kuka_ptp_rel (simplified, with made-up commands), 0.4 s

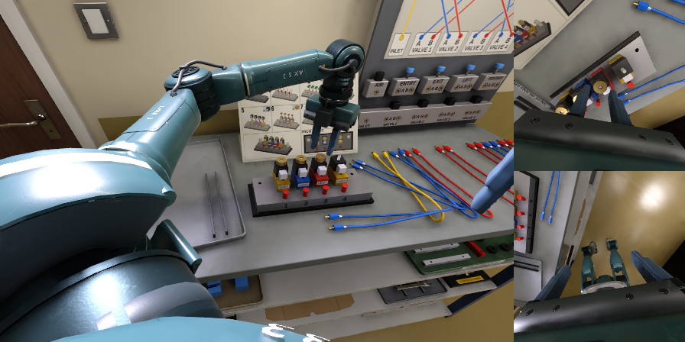R joints 125 25 -89 104 -55 97 -99, 349 -51 1206, 0 0 -100, 0 -100 0, 110. L joints 92 44 -82 79 -90 99 -140, 540 281 1049, 0 0 -100, 9 -100 0, 34. Torso joints 424. Base. Head 46 40. Camera 89 61 1361, 54 55 -64, 72 -70 0

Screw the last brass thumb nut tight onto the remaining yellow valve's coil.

R: PTP_REL {A1 0.00, A2 0.06, A3 0.01, A4 0.05, A5 0.00, A6 0.00, A7 -0.01}
L: PTP_REL {A1 0.61, A2 9.84, A3 1.32, A4 5.52, A5 0.67, A6 1.90, A7 16.23}
L: GRIP(41.1)
